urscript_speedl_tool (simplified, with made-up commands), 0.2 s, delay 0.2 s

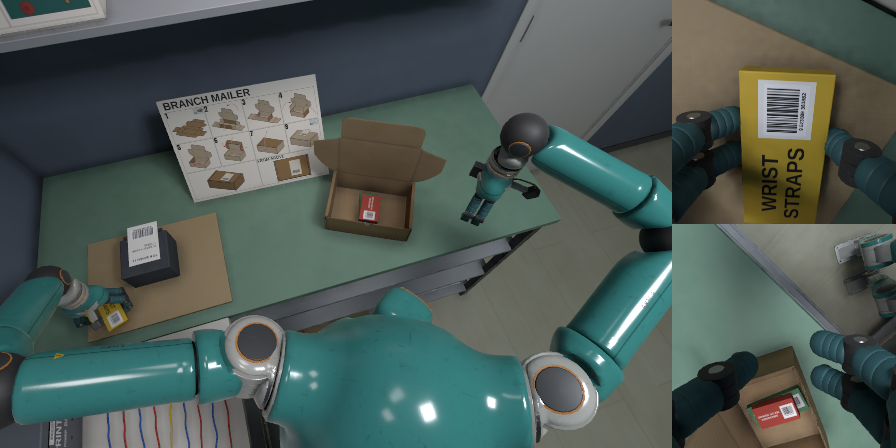R 316 694 402, 0 100 -1, -44 0 -90, 31, tips 0 -24 145, 12 23 147, -12 24 147. L -555 932 224, 0 100 0, -79 0 -61, 45, tips 0 31 145, 12 -31 147, -12 -31 146. Base. Camera 959, 1 89 46, 100 -1 0

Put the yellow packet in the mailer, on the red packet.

right: speedl(in_tool([0.000, 0.000, 0.000, 0.00, 0.00, 0.00]), a=5)
right: rq_move(193)
right: set_thumb([0.000, 0.000, 0.000])
right: set_index([0.000, 0.000, 0.000])
right: set_middle([0.000, 0.000, 0.000])
left: speedl(in_tool([0.004, -0.003, -0.091, 0.00, 0.00, 0.00]), a=5)
left: rq_move(195)
left: set_thumb([0.000, 0.000, 0.000])
left: set_index([0.000, 0.000, 0.000])
left: set_middle([0.000, 0.000, 0.000])
set_base([0.000, 0.000, 0.00])
